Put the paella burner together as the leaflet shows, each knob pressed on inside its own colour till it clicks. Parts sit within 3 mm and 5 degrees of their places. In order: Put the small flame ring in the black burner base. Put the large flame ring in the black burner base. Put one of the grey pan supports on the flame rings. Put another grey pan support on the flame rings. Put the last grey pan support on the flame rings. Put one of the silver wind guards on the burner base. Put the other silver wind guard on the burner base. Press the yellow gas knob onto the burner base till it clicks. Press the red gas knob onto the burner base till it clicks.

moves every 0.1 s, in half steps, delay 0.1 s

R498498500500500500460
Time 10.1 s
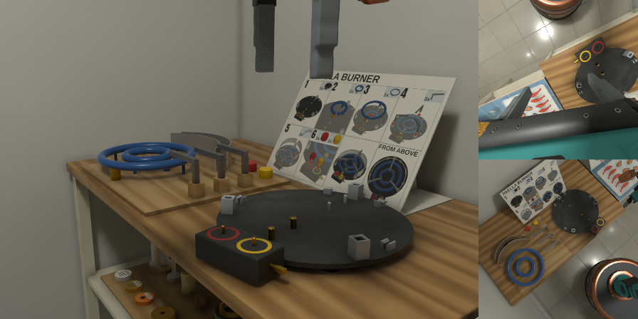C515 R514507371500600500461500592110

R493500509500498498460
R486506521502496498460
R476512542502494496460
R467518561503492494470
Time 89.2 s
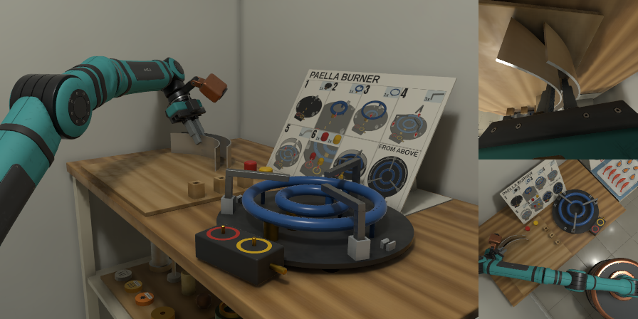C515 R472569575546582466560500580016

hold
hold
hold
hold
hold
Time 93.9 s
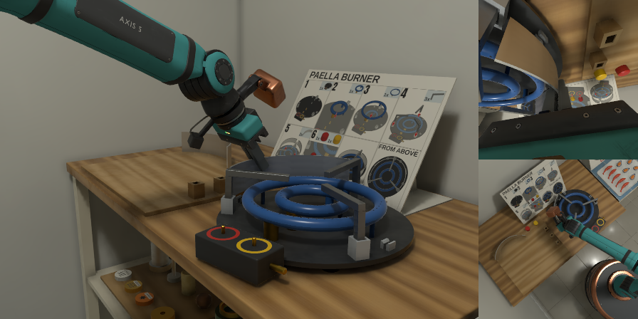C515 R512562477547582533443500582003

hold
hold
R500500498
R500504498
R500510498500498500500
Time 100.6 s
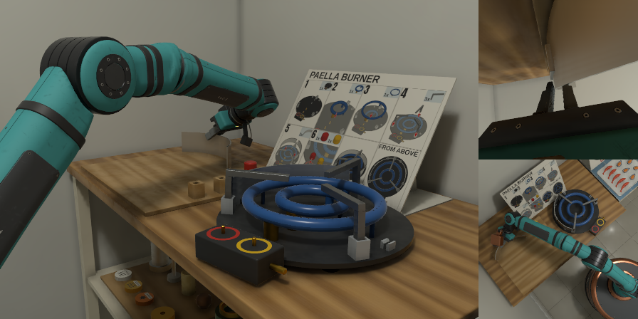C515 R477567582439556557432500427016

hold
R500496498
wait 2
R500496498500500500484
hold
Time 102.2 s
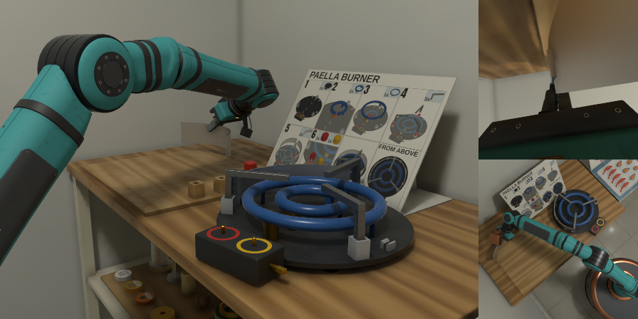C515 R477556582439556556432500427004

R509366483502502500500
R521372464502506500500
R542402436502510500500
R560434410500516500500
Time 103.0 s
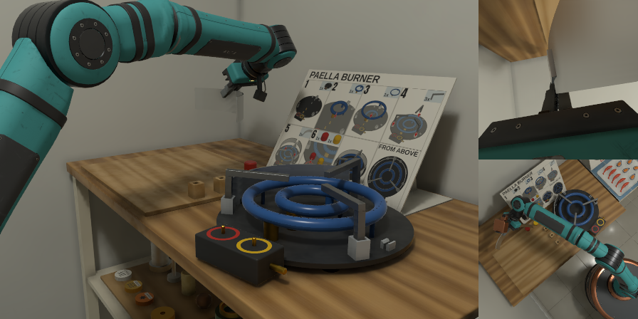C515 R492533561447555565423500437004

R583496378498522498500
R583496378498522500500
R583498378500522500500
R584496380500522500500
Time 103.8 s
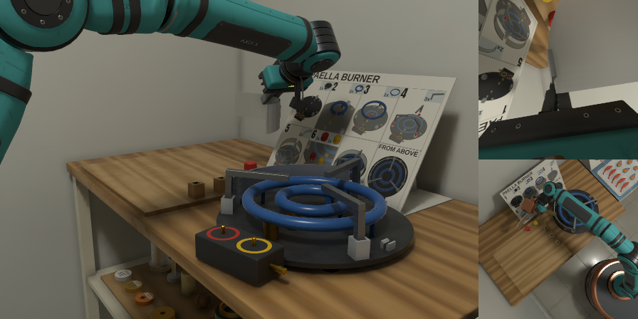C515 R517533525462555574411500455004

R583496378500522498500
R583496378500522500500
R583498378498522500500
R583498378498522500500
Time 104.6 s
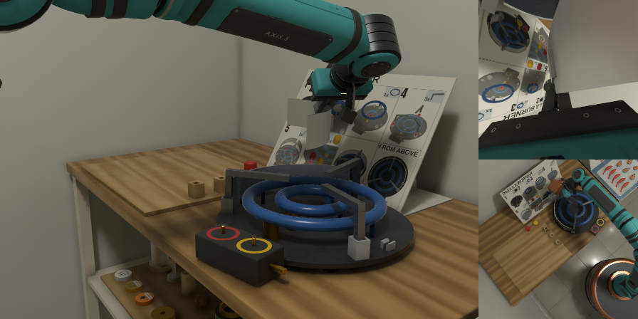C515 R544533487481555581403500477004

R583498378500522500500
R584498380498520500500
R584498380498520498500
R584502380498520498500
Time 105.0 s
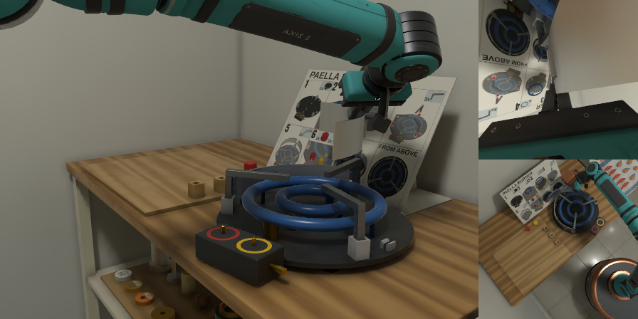C515 R559533466491555583401500490004

R578522387500520500500
R569548399500518500500
R548580429500514500500
R526602459
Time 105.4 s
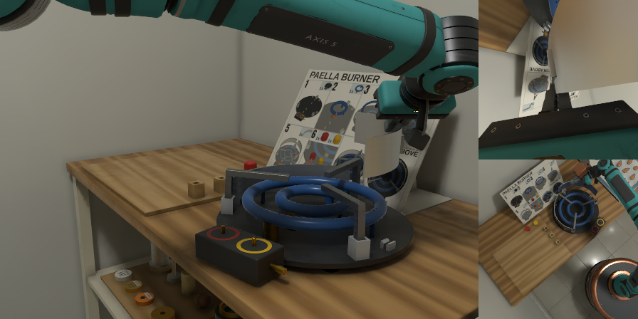C515 R570537451499555583400500499004

R511606483
R501598494
R498576498
R498556498
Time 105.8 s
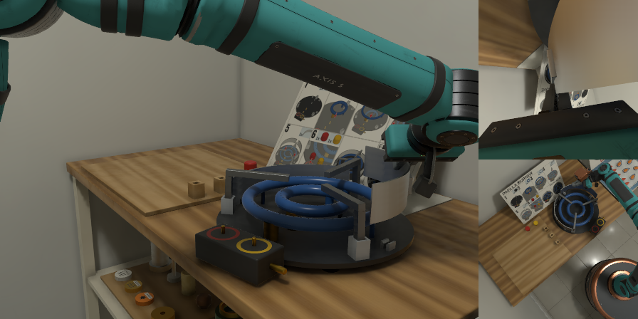C515 R572554447501555583400500501004

R498534500
hold
hold
hold
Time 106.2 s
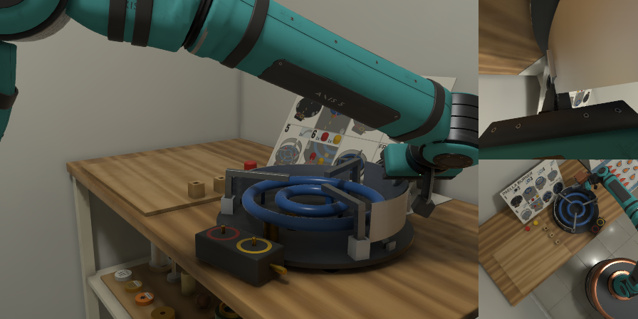C515 R572560447501555583400500501004

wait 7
R496498500
R496498502
hold
hold
hold
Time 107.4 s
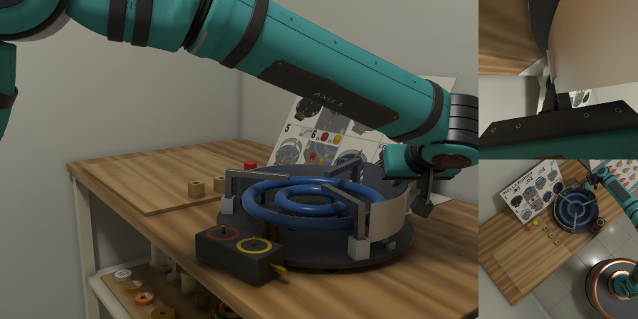C515 R572560447501555583400500501004

hold
R498500500
R498506500
R498510500
R500512500
R500512500498500500500
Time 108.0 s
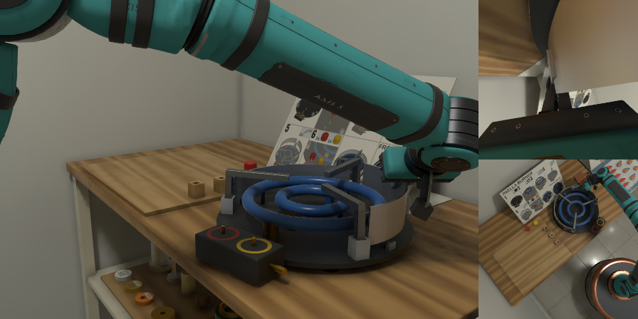C515 R572562448501555583400500501004

R500512500
R498514500
R498512500
R498510500
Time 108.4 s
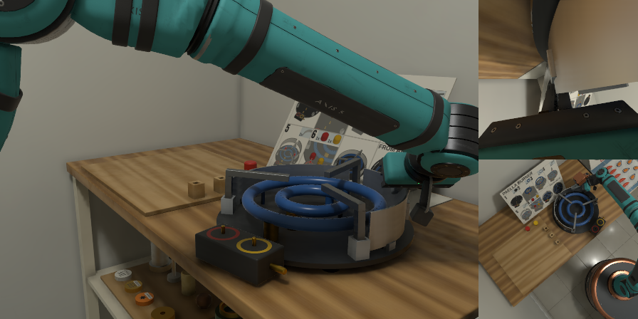C515 R572564448501556583400500501004

hold
hold
hold
R498498500500500500516
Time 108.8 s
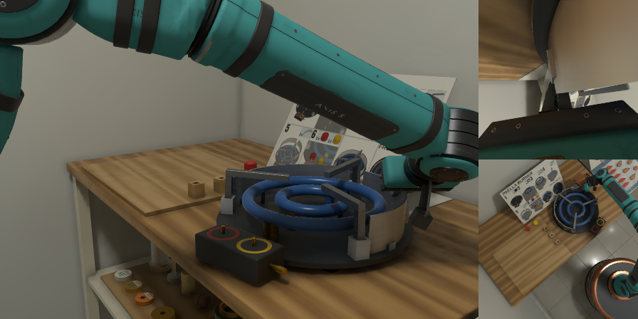C515 R572565448501556583400500501004

hold
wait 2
R498492500
R500476500
R500456500
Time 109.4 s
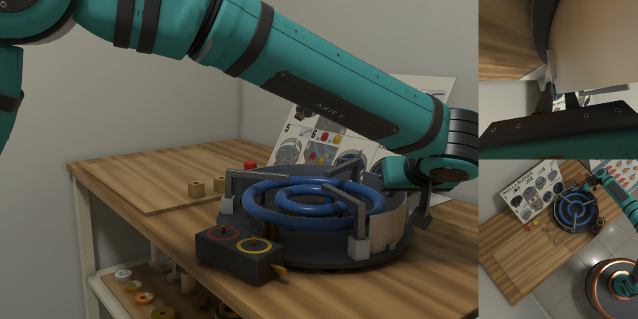C515 R572565448501556583400500501020

R498432498
R491420507
R474418528498504500500
R455432558498506500500
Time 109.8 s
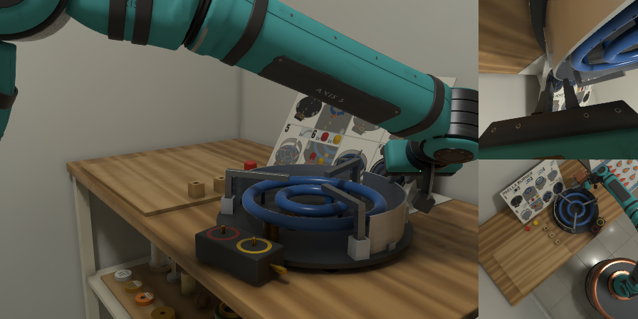C515 R572555448501556583400500502020

R435456584498510500500
R423478599498512500500
R413490608498512500500
R412494610498512500500
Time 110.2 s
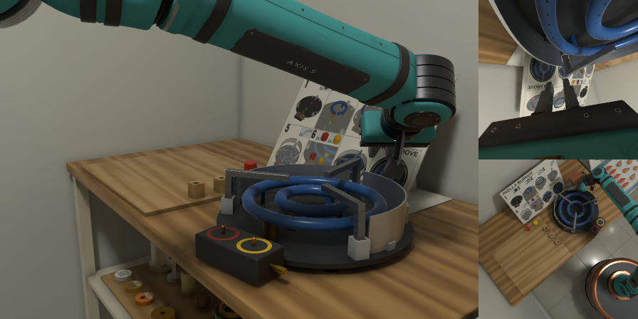C515 R563549461505557582400500507020

R412496610500512500500
R412498610500512500500
R412498610500512500500
R412498610498512500500
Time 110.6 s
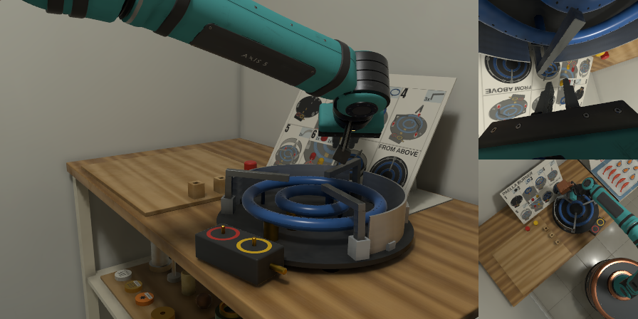C515 R549549479511558581401499513020

R412496610498512498500
R412496610498512498500
R412498610498512500500
R414500610498512500500
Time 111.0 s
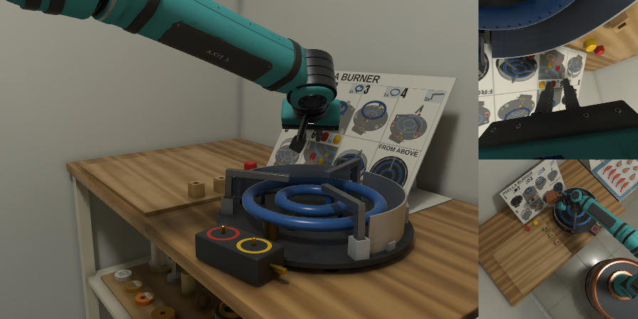C515 R536549497516559579402500520020

R413504608500512500500
R419518602500512500500
R427544587500510500500
R444568567500508500500
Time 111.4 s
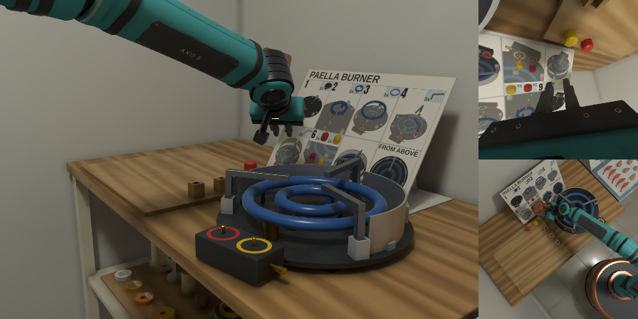C515 R522551514521560577404500527020

R464582543
R480580522
R493564507
R496546500
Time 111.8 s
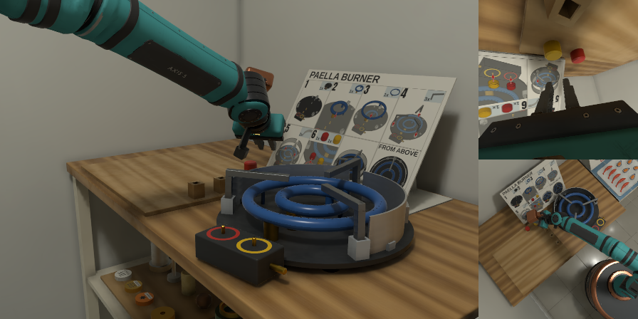C515 R517562522524560576404500529020

R500526498
hold
hold
hold
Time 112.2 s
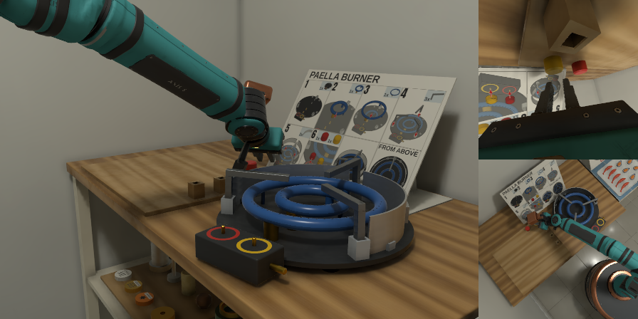C515 R517568522524560577404500529020

hold
hold
hold
R500496496
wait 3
R500496498500500500534
hold
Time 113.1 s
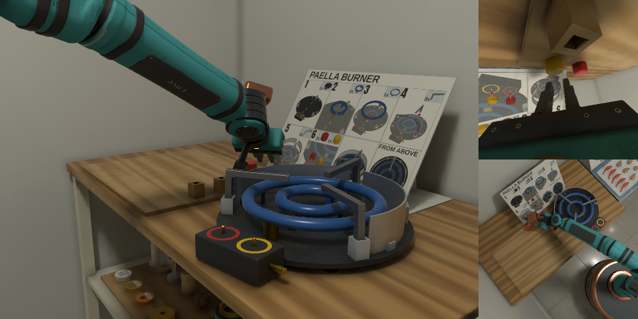C515 R517568522524560576404500529030

hold
hold
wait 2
R498508496
R498518496
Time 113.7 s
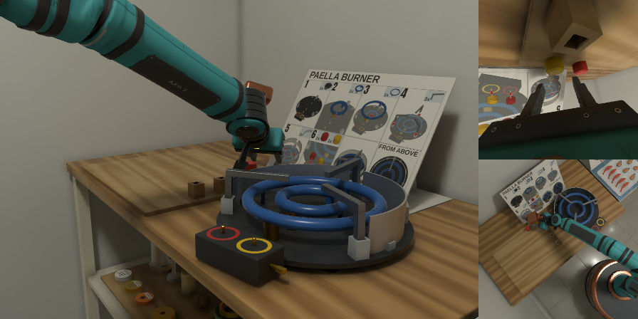C515 R517568522524560576404500529054

R498530496
R498534496
R498534496
R498528496
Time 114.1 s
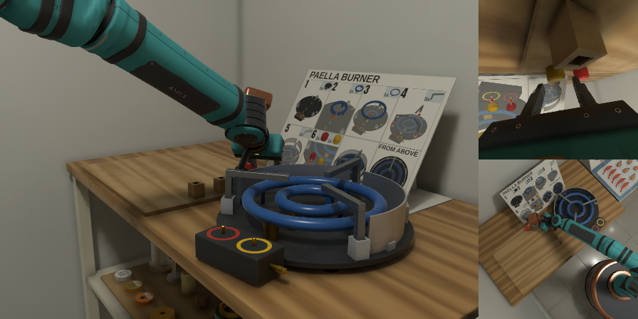C515 R517573521523560576404500529054

hold
hold
hold
R500498498
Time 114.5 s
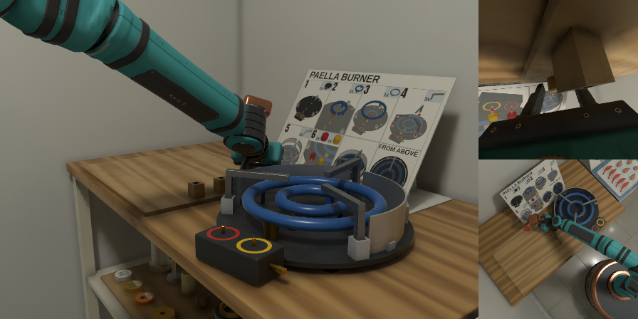C515 R516576521524560576404500529054

hold
hold
R500498498500500500460
R500496498500500500460
R498496498500500500460
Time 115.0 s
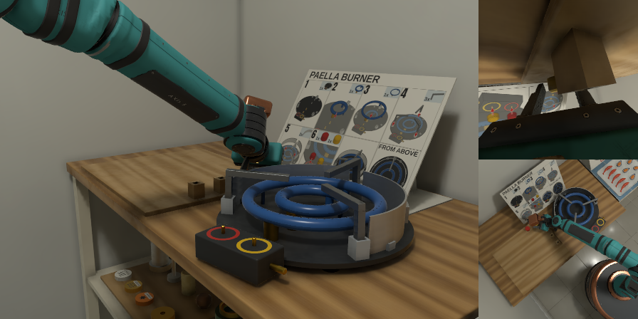C515 R517576521524560576404500529041

R498496498500500500467
hold
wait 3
R500480498
R500460498
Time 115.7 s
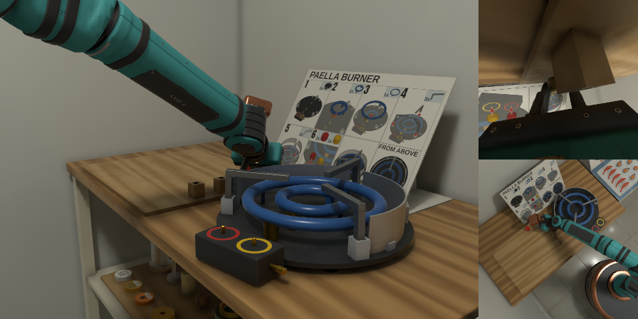C515 R516576521523560576404500529033

R500432496
R500410496
R499388490
R498376478500502500500
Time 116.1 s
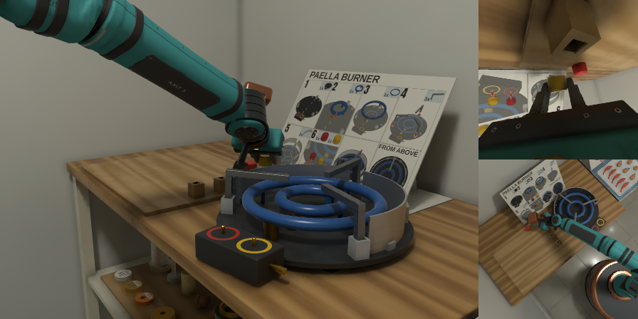C515 R516564521523560576404500529033

R495386446500504500500
R492406410500508500500
R489440380502510500500
R488468363500512500500
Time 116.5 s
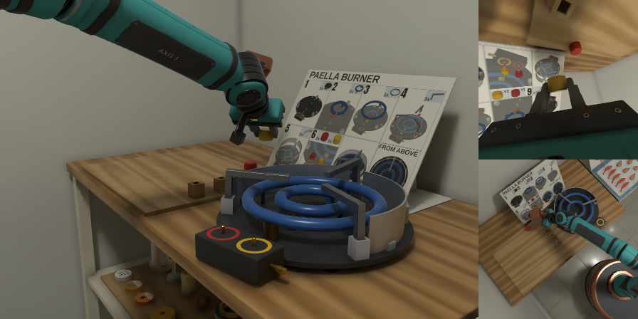C515 R516549510526560576405500532033

R489486354500512500500
R489494350500512500500
R489498350500514500500
R487498351498514500500
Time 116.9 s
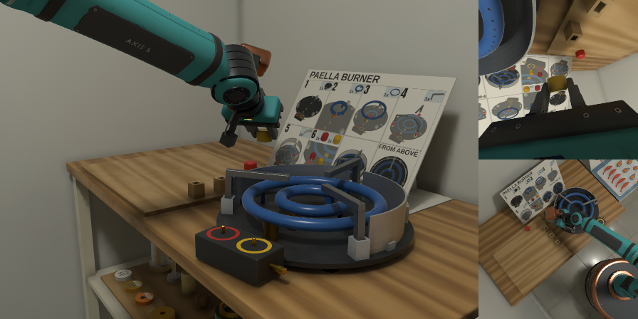C515 R514547487531559574408500539033

R487500351498514500500
R486500349498514500500
R486500349498512500500
R486498349498512500500
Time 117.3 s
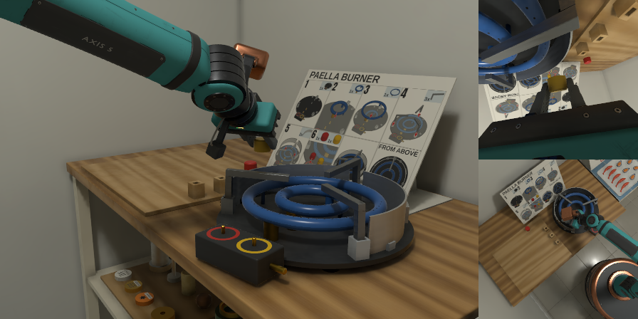C515 R512547467536560572410500545033

R486498349498512500500
R487498351500514500500
R489500350500514500500
R489500350498514500500
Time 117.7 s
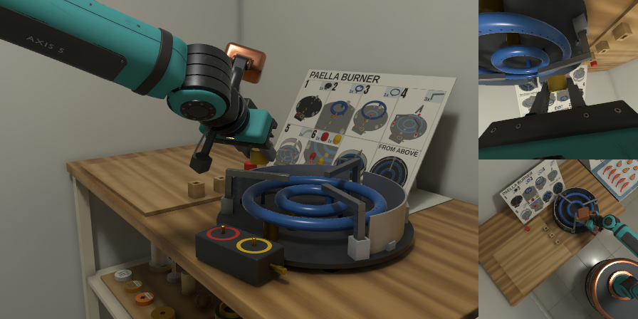C515 R510547443540560570414499550033

R489500350498514500500
R487502351498514500500
R487514359498512500500
R489534373498512500500
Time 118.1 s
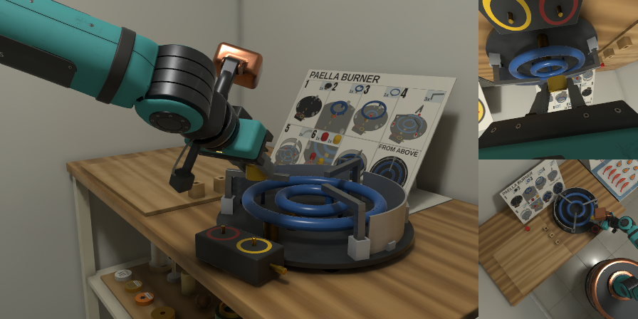C515 R507548417545560566418499557033

R491554404
R494570438
R497568468
R499556486500502500500
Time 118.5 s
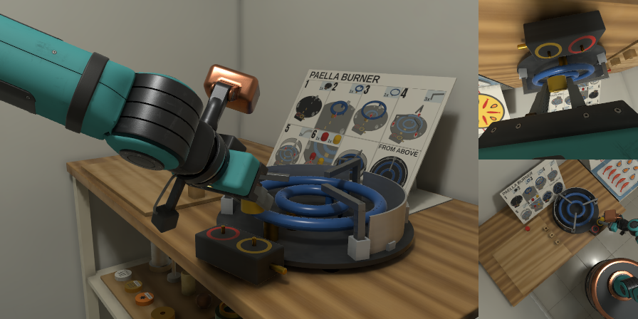C515 R506558404548560564420500560033

R499534494
hold
hold
hold
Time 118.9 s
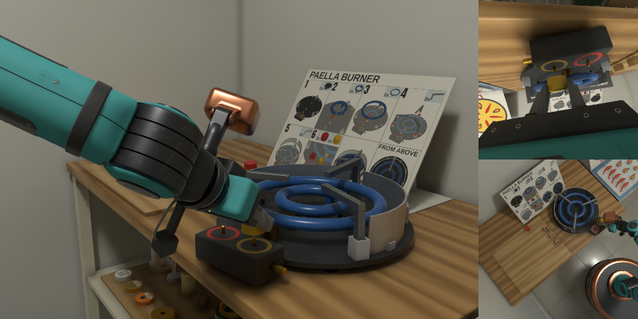C515 R506562404548560564420500560033

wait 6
R498498500
hold
R498498502
hold
hold
R498498500
hold
hold
R498500500
R498506500
R500510500
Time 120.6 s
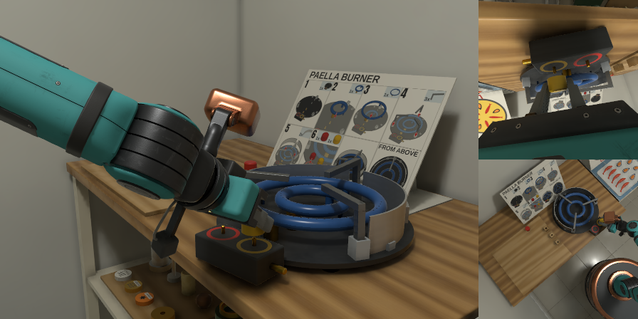C515 R506562404548560564420500560033

R500512500
R500512502
R500512502
R500512502
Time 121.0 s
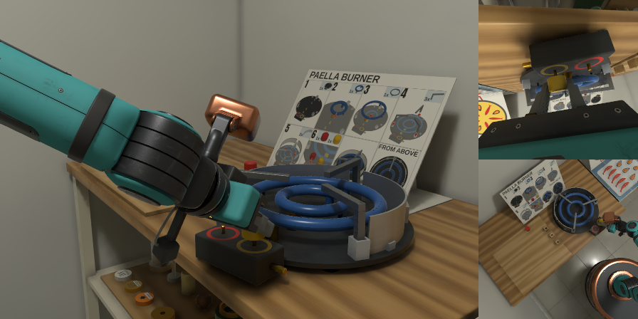C515 R507565404548560564420500560033

R500514502
R500516502
R502520502498500500500
R502518504
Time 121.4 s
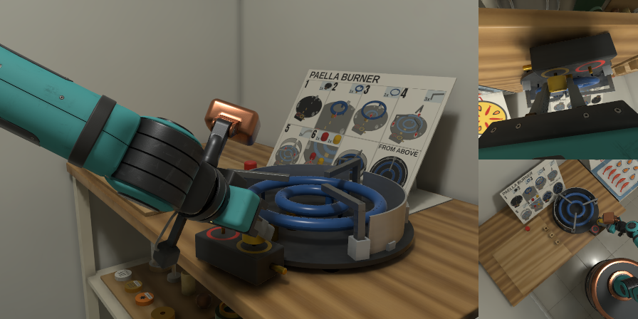C515 R507567404548560564420500561033

R500514504500500498500
R502516504
R503520506
R503522506
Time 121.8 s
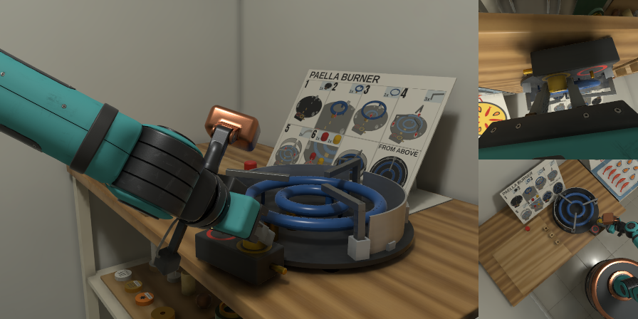C515 R507568404549559564420501560033

hold
R503516506
R503510506
R503504506
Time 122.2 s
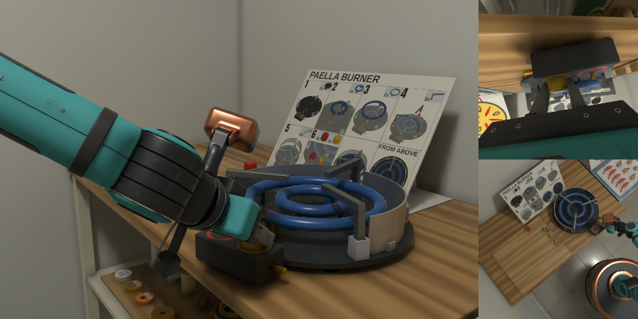C515 R507568404549559564420500560033

R503500506
R503494506
hold
R503492506
